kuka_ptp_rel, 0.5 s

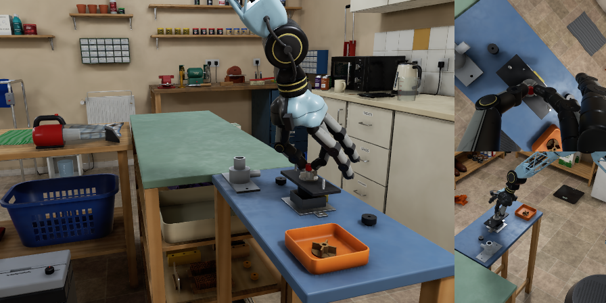R joints -31 43 -25 102 52 23 26, 815 179 967, 35 12 -93, 54 -84 10, 7, tips 0 -15 174, 30 96 176, 0 15 177, -30 94 176. Torso joints 574. Camera 283 -452 1204, 44 86 -25, 89 -46 -2

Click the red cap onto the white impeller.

PTP_REL {A1 0.87, A2 0.80, A3 1.12, A4 -0.14, A5 0.62, A6 -0.91, A7 -0.81}
GRIP(0.0)
